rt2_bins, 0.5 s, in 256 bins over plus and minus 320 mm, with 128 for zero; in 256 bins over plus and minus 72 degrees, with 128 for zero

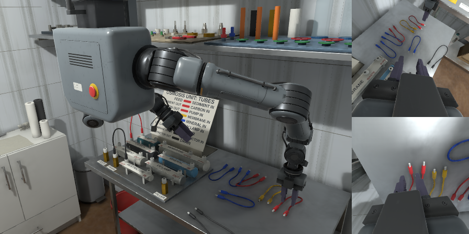R 436 -485 913, 0 1 -100, -6 100 1, 28. L 331 -67 1106, 31 -65 -69, -90 -43 0, 36. Base. Camera -517 -778 1615, 69 64 -35, 67 -74 -3

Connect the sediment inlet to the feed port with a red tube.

0 128 128 107 127 128 126 255 128 128 128 128 128 128 156 128 128 128
